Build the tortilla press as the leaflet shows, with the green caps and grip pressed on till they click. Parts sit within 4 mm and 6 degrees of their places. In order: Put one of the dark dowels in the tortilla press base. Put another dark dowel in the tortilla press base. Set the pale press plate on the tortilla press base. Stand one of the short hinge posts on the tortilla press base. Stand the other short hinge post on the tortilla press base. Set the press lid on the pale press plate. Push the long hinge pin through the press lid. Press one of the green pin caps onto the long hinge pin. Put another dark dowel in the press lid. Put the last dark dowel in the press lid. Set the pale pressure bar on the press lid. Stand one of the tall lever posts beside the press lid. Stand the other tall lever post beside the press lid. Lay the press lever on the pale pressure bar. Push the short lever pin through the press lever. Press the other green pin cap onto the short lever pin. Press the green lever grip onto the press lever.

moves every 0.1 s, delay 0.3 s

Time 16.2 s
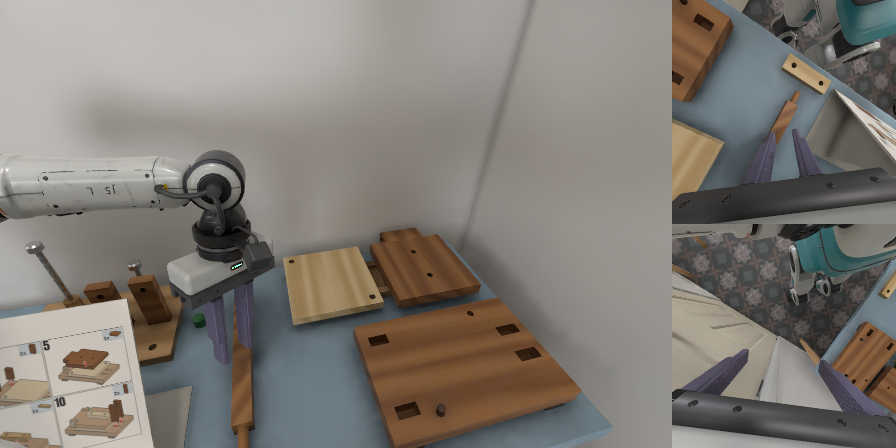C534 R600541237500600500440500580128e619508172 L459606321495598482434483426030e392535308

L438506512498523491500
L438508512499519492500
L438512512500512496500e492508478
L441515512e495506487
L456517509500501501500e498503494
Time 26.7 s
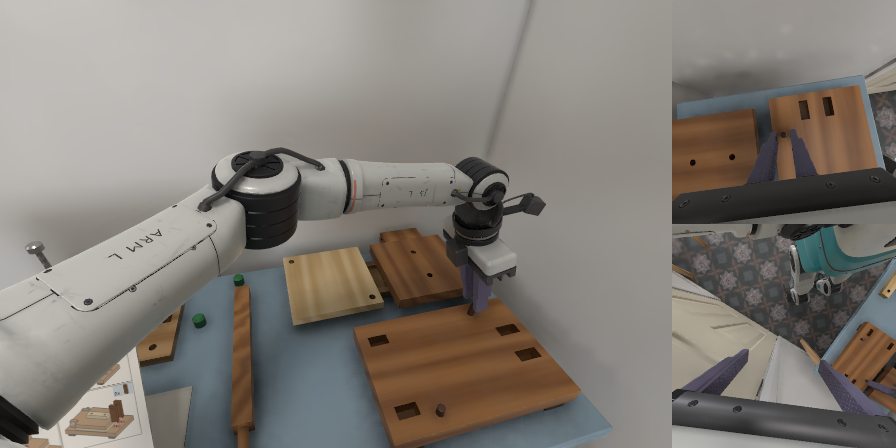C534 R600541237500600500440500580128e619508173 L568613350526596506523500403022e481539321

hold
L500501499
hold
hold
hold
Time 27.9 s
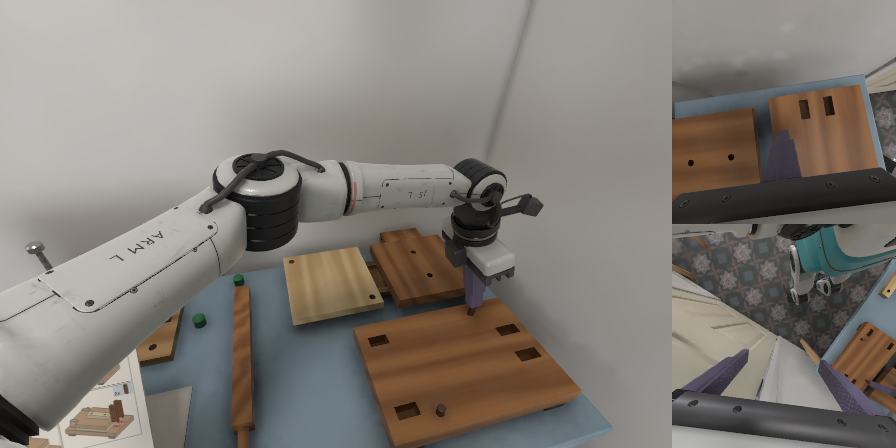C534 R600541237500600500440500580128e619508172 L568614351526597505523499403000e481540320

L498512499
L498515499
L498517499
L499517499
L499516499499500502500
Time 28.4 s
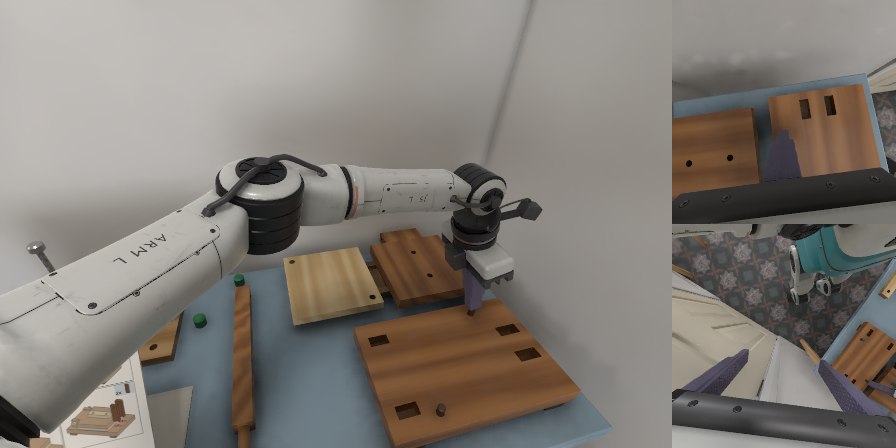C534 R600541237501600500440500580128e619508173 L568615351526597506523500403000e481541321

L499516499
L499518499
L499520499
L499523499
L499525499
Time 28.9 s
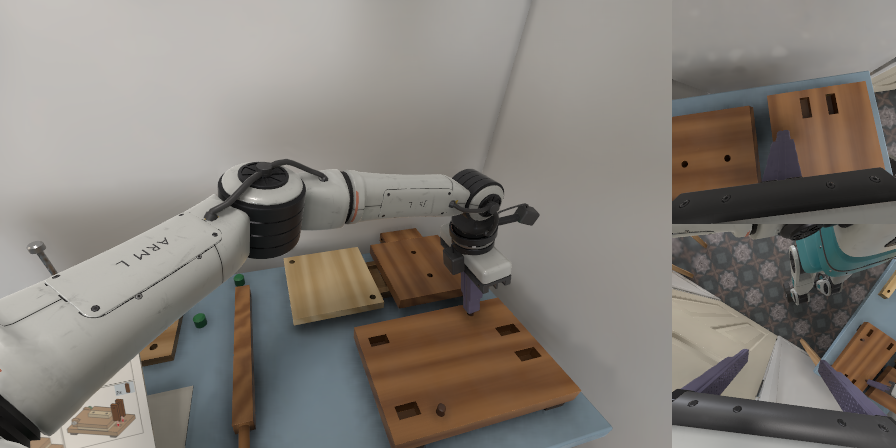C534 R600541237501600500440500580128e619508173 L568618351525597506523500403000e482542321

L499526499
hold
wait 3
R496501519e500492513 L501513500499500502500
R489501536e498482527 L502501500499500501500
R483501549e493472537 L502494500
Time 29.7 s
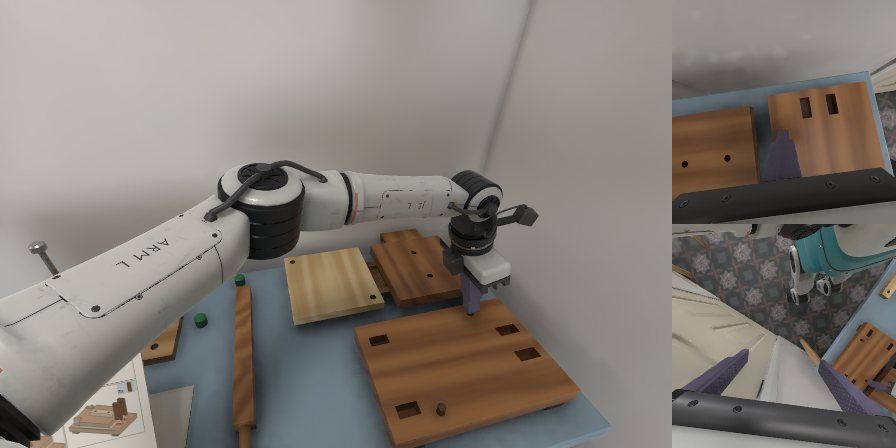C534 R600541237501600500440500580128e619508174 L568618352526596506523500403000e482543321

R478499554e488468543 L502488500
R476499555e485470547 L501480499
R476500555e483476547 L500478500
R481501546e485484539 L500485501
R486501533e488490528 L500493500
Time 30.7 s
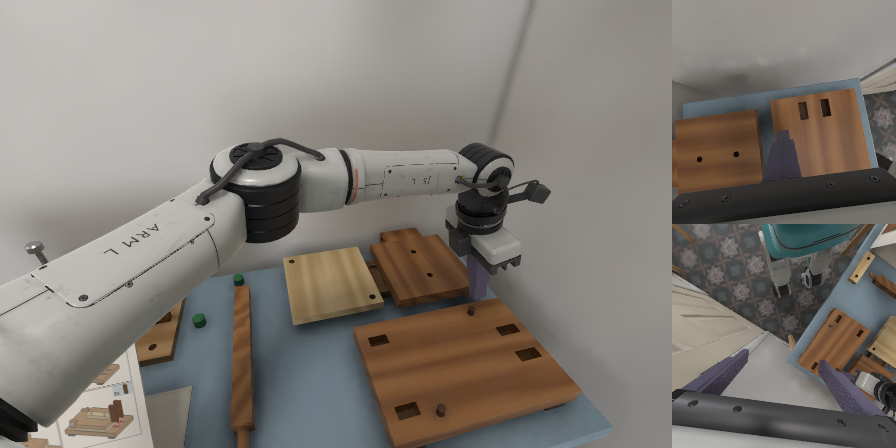C534 R584540276501600499440501580128e608489207 L568608350525597505523500403000e481537320

hold
B498500500
B490500500
B476500500
B463500500
B460500500
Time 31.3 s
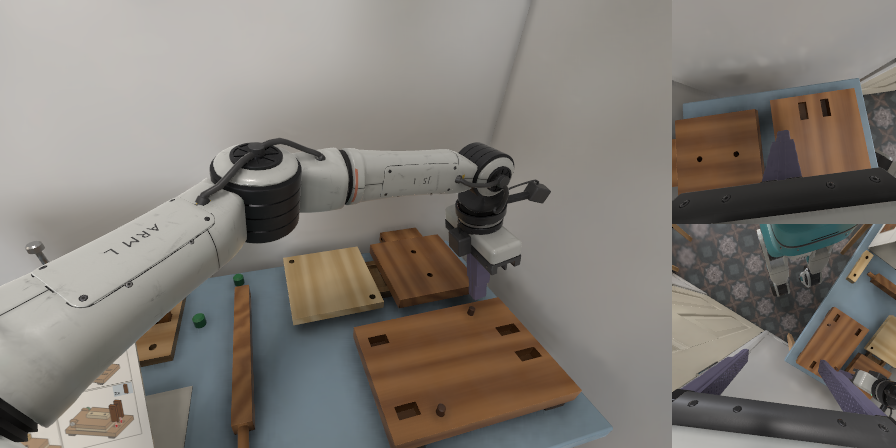C534 R584541277500600500440500580128e608489207 L568608351525597505523499403000e481537320

B469500500
B485500501
L501503503500500500500 B498500509
B502500525
L498501502 B502500542
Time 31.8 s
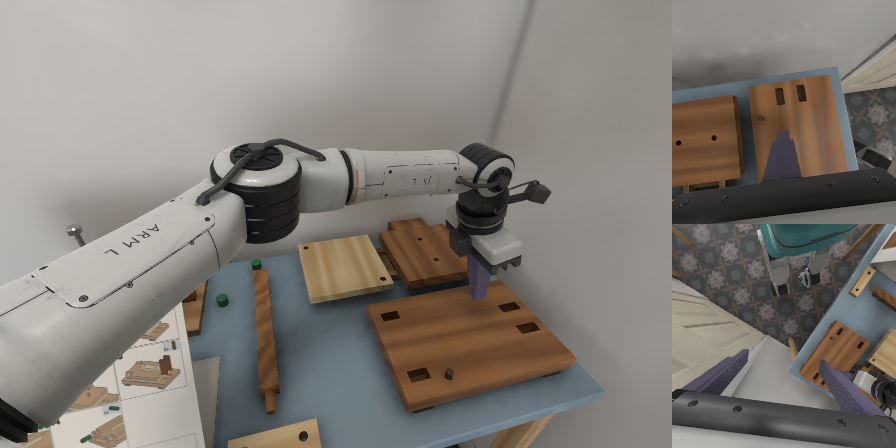C534 R584540277501600500440500580128e609489208 L568608351525597506523500403000e482537321

R497499500 B500500555
R498500501 B500500561
B500500559
L500500500 B500500549
B499500534
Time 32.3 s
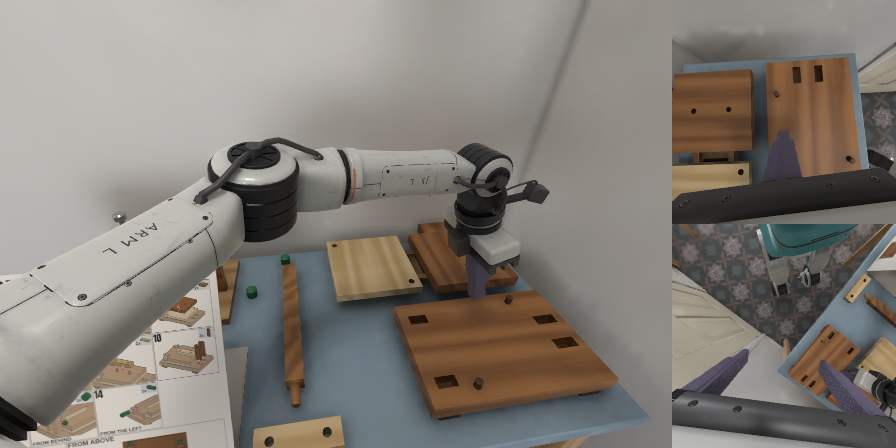C534 R583540277500600500440500580128e608489208 L568608351525597506523500403000e481537321

L501500499 B500500517
R501500498 L502500498 B507500504
R502500499 B521500498
B536500498
B547500499
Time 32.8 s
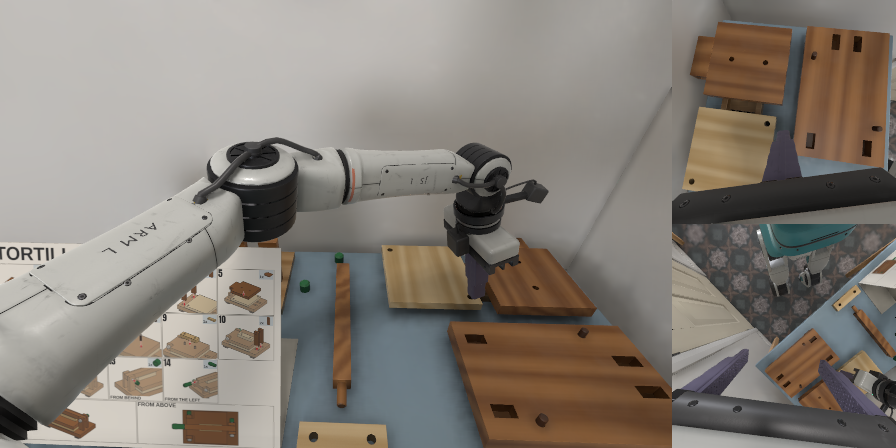C534 R583541277501600500440501580128e608489208 L568608351526597506523500403000e481537321

B552500500
B550500500
B541500499
B526500499
hold
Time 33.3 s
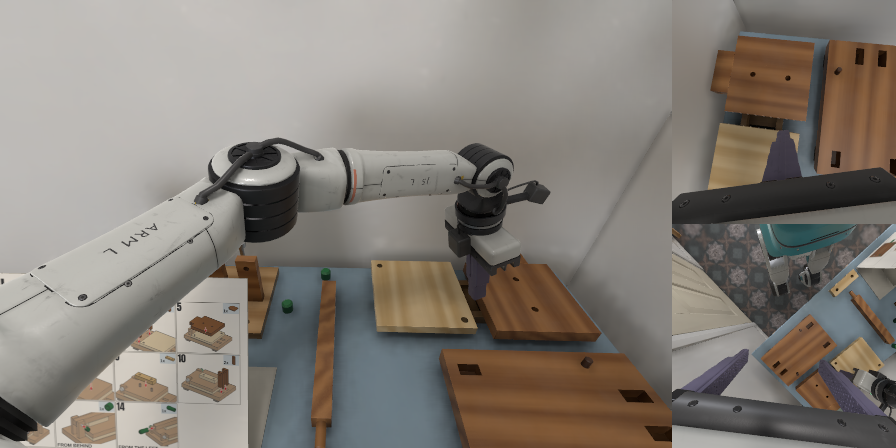C534 R584541277500600500440500580128e608489207 L568608351525597506523500403000e481537320

hold
hold
hold
hold
hold
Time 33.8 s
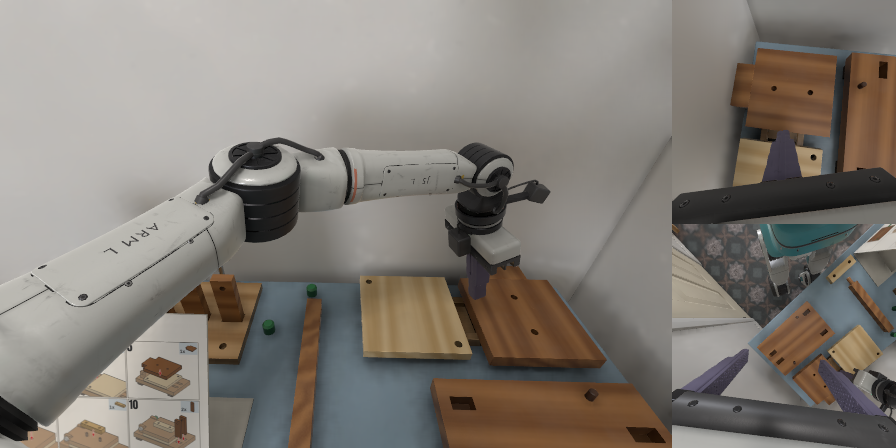C534 R584541277500600500440500580128e608489208 L568608351525597506523500403000e481537320

hold
R499504502500509500500 L494502503494503494540
R498509505500519500500 L486504505489508489540
R496511508500527500500 L470504504488515487540
R496512509500533500460e492493504 L457501499490522486540
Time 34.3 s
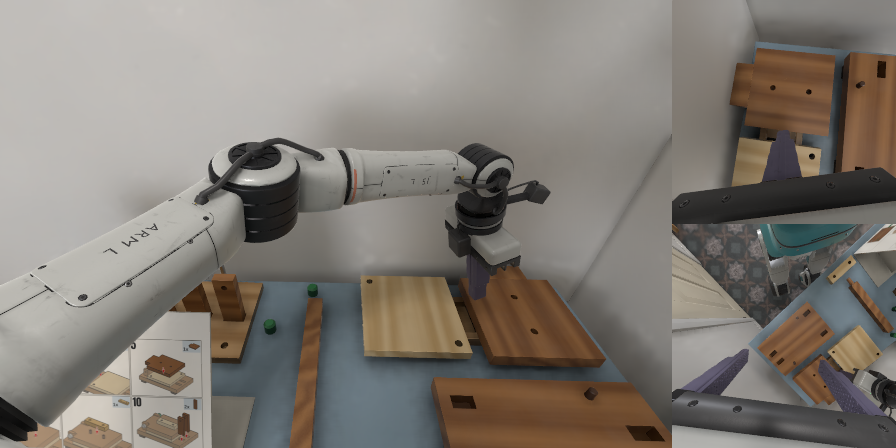C534 R584540277500600500440500580128e608489208 L568608351525597506523500403000e481537321

R496514510500535500460e490492506 L448496495495527489540
R494515511500535500460e491493508 L445493494501529493540
R495515512500535500500e495498511 L450492497507529498539
R495515513501535500500e498502512 L457493502511528502500
R495516514501535500460e496500512 L470494506512523505500
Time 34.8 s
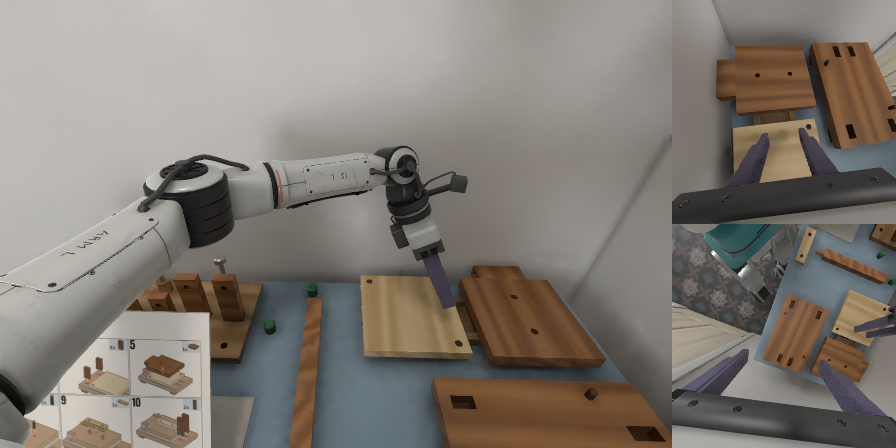C534 R582546281500600500487500599128e605486210 L550609351542588479489482402064e457545328

R494516514501535500462e496501514 L480498510512518507500
R494516515500535500500e497504515 L485502514512515509500
R494517515500535501500e493501515 L488506519513513511500
R494517516501535500500e494502515 L488515528515513515500
R493516516501535500500e496505516 L488522535517512518500
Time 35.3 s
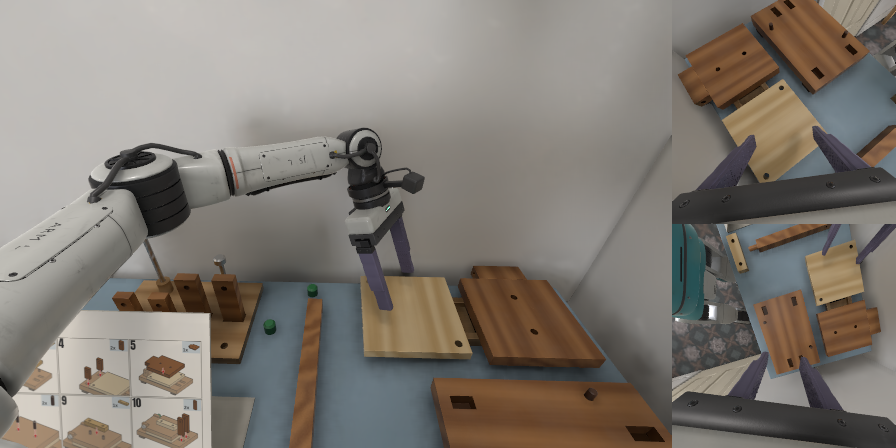C534 R579555288501600500552500586050e603486217 L530606353529593479446497416103e446542329

R493517516501535500500e494504516 L489524532515509517500
R493518516500535500500e496506517 L491522526512505513500
R493518515500535500500e495506517 L494515517508503508500
R493518516501535500500e495507517 L498508508504501504500
R493518516501535500500e494508517
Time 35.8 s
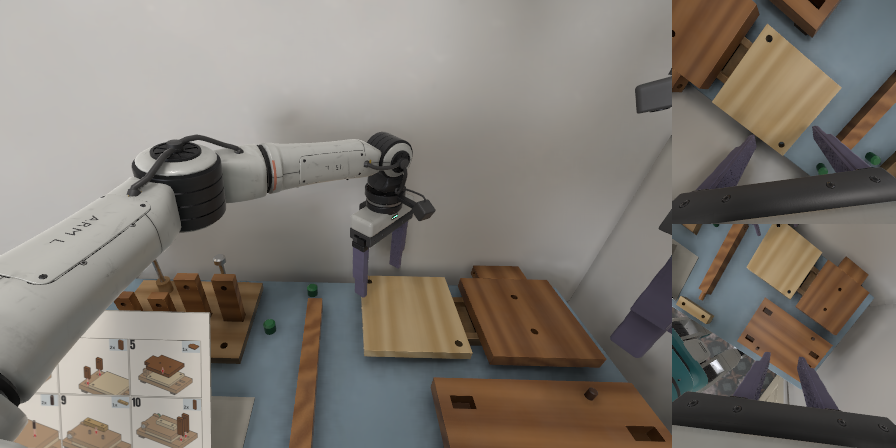C534 R575564297500600500593500536050e599487226 L523614368500600501429501430103e459539328

R492518517501535500500e492508517 L500501501
R492519516500535500500e494510518 L500500501500500500500
R493518515500533500500e494509516
R496511509501521500500 L500500499
R499504503
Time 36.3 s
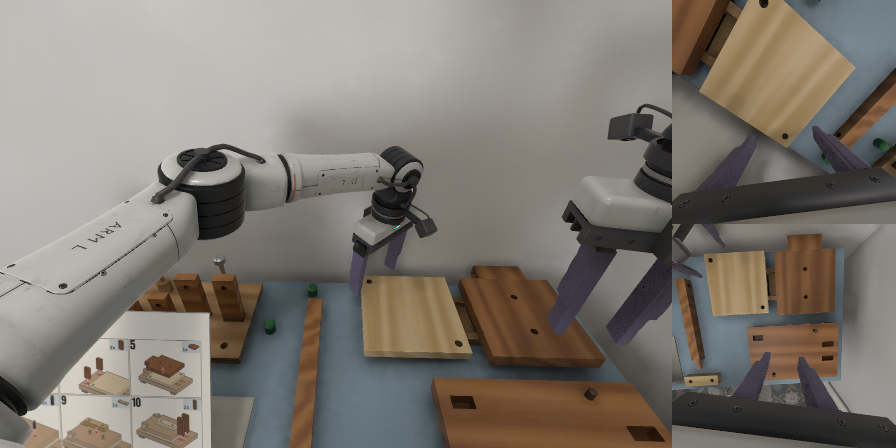C534 R571575306500600500595500470050e596492236 L522618373492599509427500432103e464541327

hold
hold
R497508507500514500500e498507508
R493517514500529500500e494512516
R492522517500535501500e491513519
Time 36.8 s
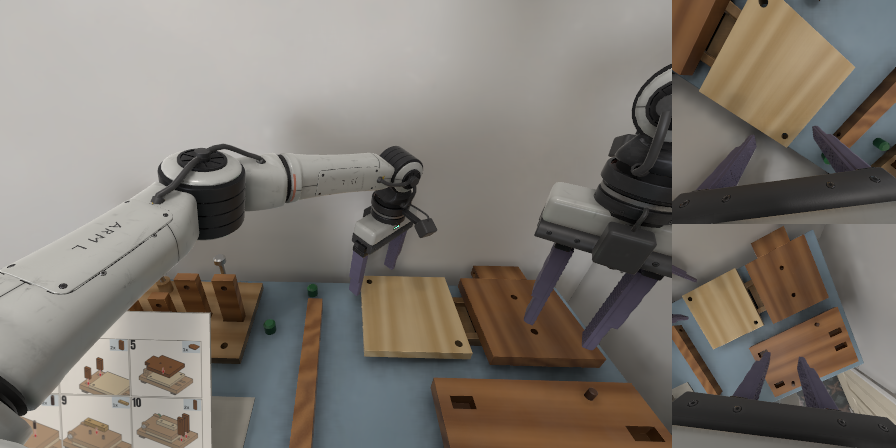C534 R570580310500600500581500442050e594494241 L522618372492599509427500432103e464541327

R493522517500536500500e492515518
R492522516500535500500e492516518
R492523516500535500500e494519516
R493524516501535500500e492518516
R493525515501535500500e491517515
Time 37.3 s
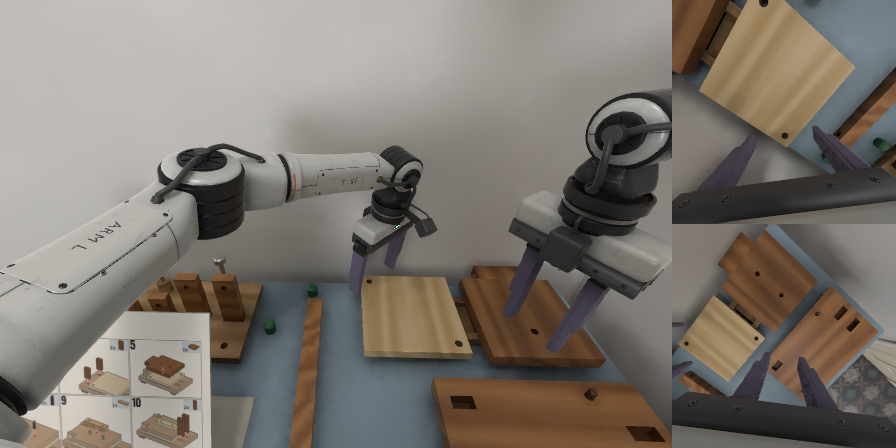C534 R567588316500600500545500410050e591500248 L522618372492599509427500432103e464541327

R493526515500535500500e491520515
R493528515500535500500e489521516
R494530514500535500500
R495531513501534500500
R496529510501528500500
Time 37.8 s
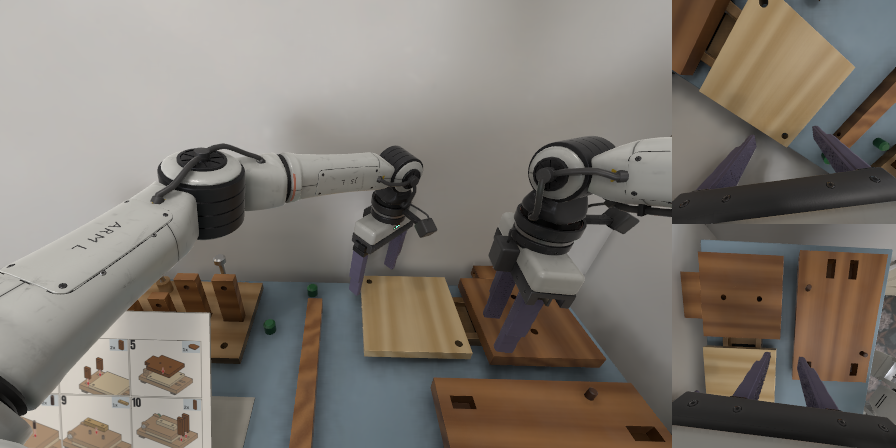C534 R563602325500600500480500402050e586511258 L522618372492599509427500432103e464541327

R497523507501521500500
R498514504500513500500
R500506502500506500500
R500502500
hold
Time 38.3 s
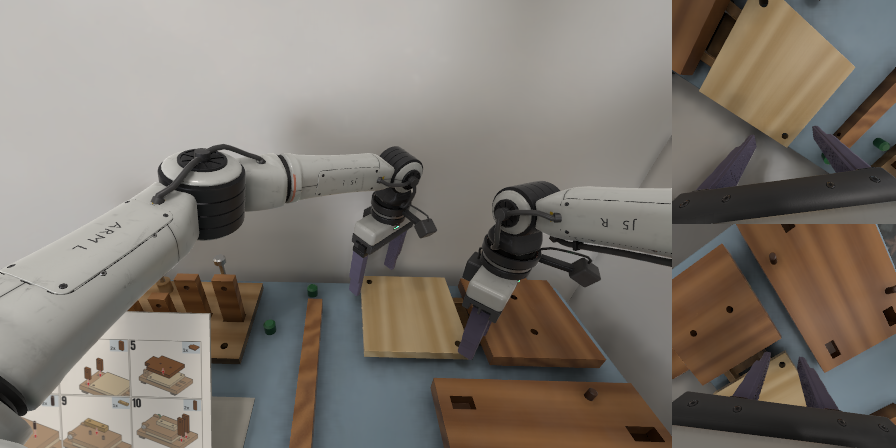C534 R560617331500600500431500428050e580521264 L522619372492599509427500432103e464541327

R500500500
R500500500
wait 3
R500505500 L500505500
R500509499500501500500 L500510499
R499511499 L500512499
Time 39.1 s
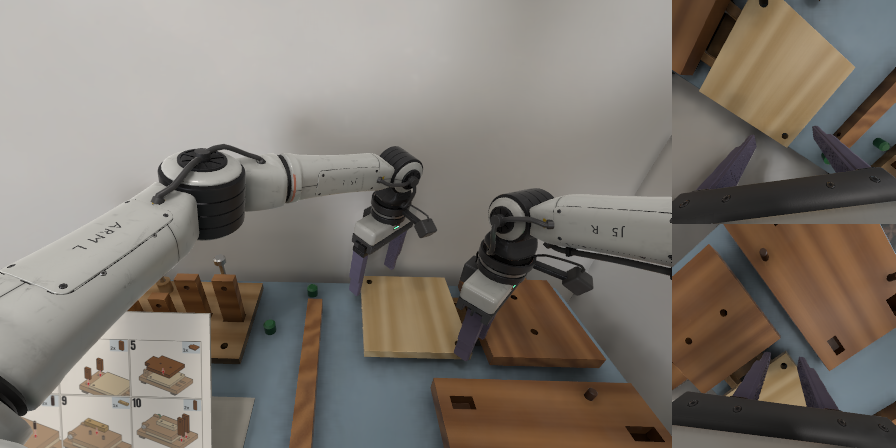C534 R560619331500600500427500432050e579522265 L522619372492599509427500432103e464541327

R499511500 L500510499
R500510500 L500510499
R500509500 L501509500
R500506500 L500506500
hold
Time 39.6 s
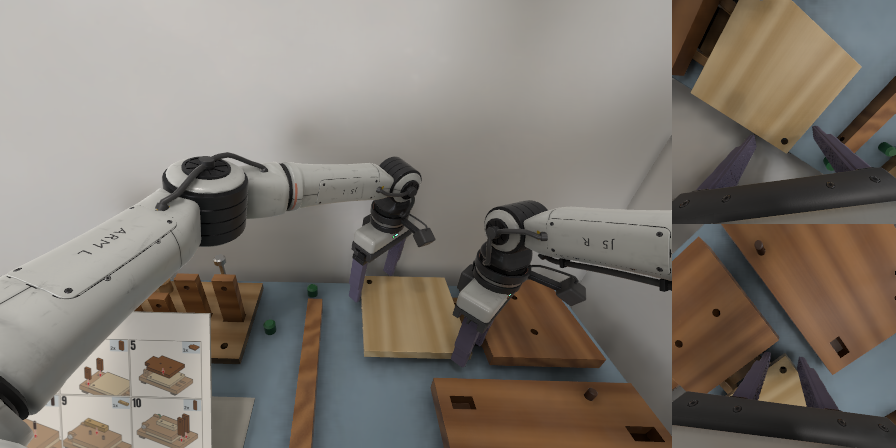C534 R559624331500600500426500432050e579524266 L522623372492599509427500432103e465543327

R499501501 L501501499
R498500502 L503500497
R496500503 L504500496
R495499504501500500500 L505500496
R494499506502500501500 L507500494499501499500
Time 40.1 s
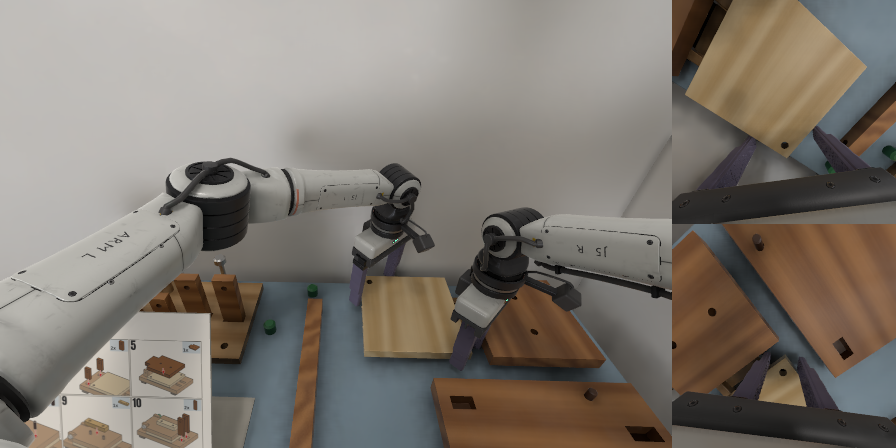C534 R559626331500600500426500432050e579526266 L522626372492599509427500432103e465545326

R493498507 L509500492
R492498507502500502500
hold
hold
R492488506 L508491491498502497500
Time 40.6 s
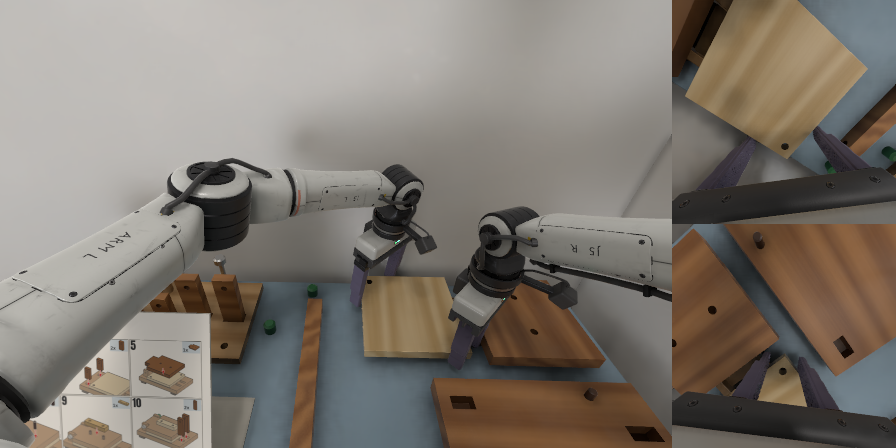C534 R559626332500600499427500432051e578527267 L522626372491599510427500431104e465545326

R491479505503500500500 L507482489498501496500
R491471502505497497500 L504476483500498494500
R492470499505494496500 L501476477501495492500
R495472498504491495500 L502479473500493490500
R499476498504489496500 L505484471499492491500
R502480498503488497500 L509487470499491492500
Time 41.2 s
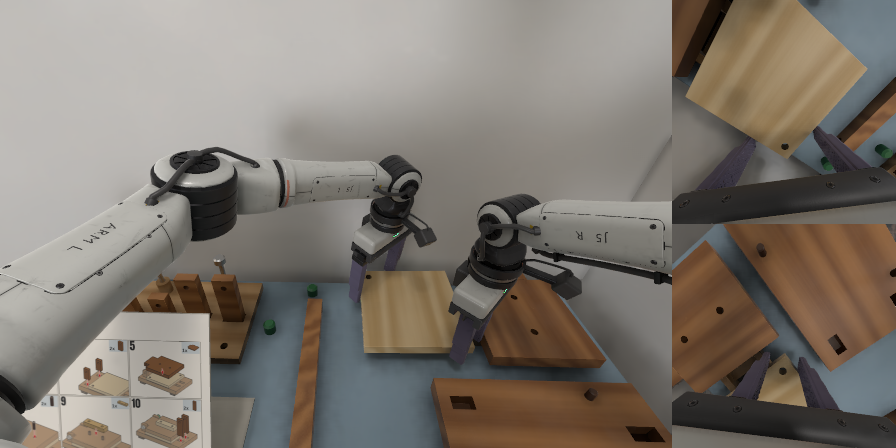C534 R558620331504600501428503431052e577521265 L521620370493599511429503430105e460541328

R504483497503488497500 L511488469499490492500
R504485497502488497500 L513490468498490492500
R505487496501487498500 L514491468498490492500
R506489496501487499500 L516493468497490493500
R506490496501487499500 L518493468497490493500
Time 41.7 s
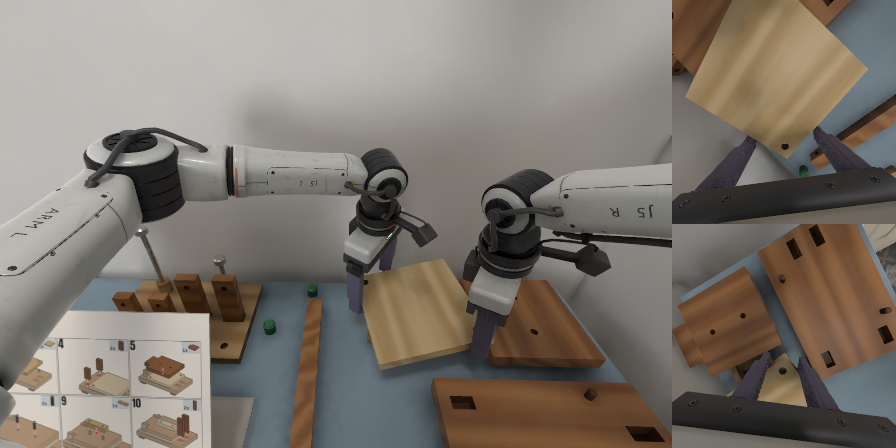C534 R563609327515599505443513419052e578509261 L519613358503599514444513418105e445537329

R507491496500487499500e516498490 L519494467497489494500
R506492495499487500500e518501490 L520494467497489494500
R507494495499487501500e519502490 L521494468497489494500
R506494495499487501500e519503490 L522494468497489494500
R506495494499487501500e517503491 L522494468497489494500
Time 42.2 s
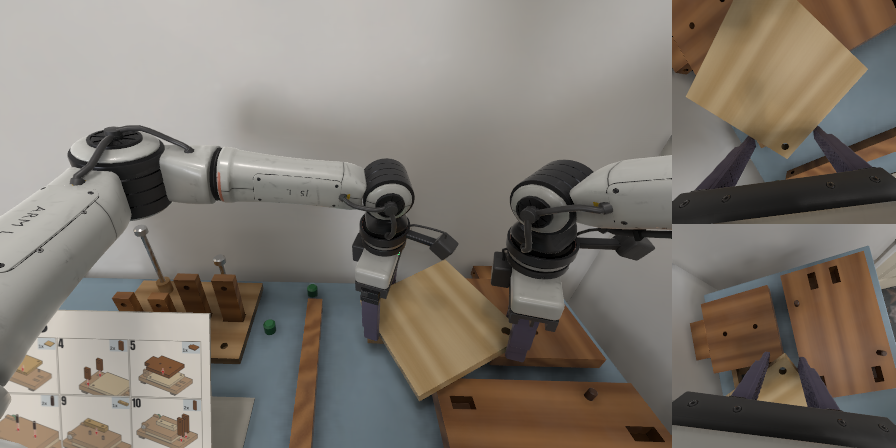C534 R572603323521597508464515408052e584504256 L523611344507599513464515408105e443536329

R505496494498487501500 L523494468497488494500
R505497494498487501500 L524494469497488494500
R505498494498487502500 L524494470497488495500
R504498494497487502500 L525494470497488495500e520497498
R504499494497487502500 L525494471497488495500e521495497
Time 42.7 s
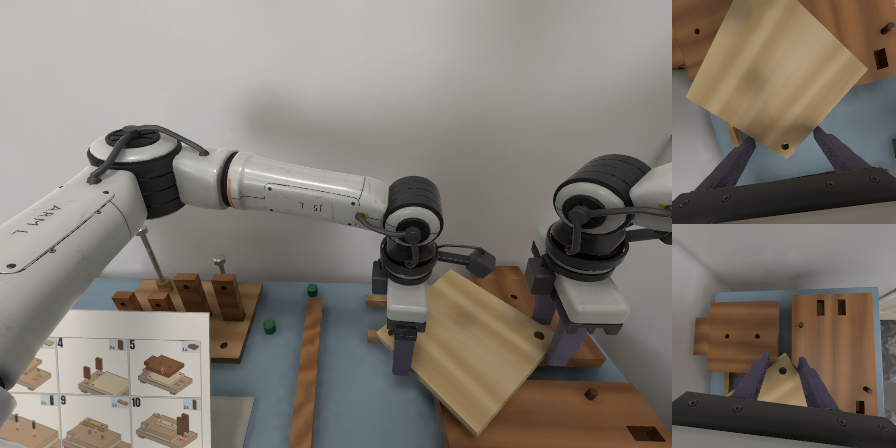C534 R581600319523597509486512402052e593505250 L529611328509599511487512402105e449536329

R503500494497487503500 L525494472497488496500e524498496
R503501493496487503500 L526494472497488496500e525500495
R502502493496487503500 L526493473497488496500
R501503492496487504500 L525493474497488497500
R501504492496487504500 L526493475497488497500
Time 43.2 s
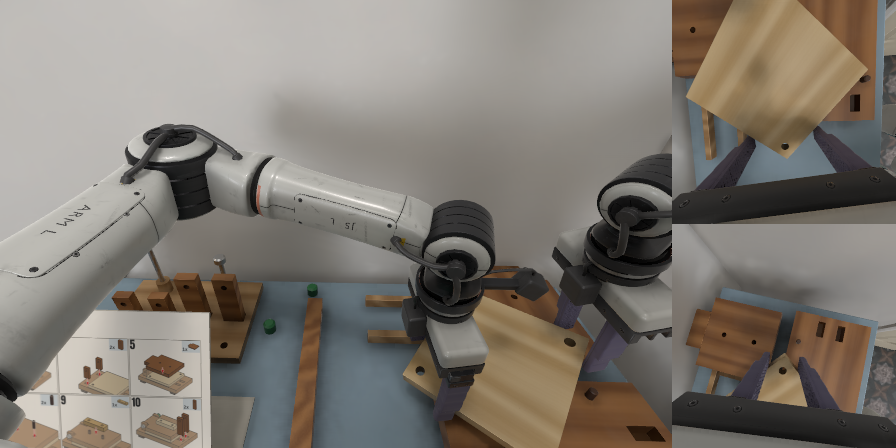C534 R589598316523597509509507401052e599505245 L537611312508599508510507401105e460535328

R501506492496487504500 L526494476497488497500
R500507492495487505500 L526495478498488498500
R499508492495487505500 L525495479498488499500
R499509492495488505500 L525496480498488499500
R498510493495488506500 L525496482498488499500
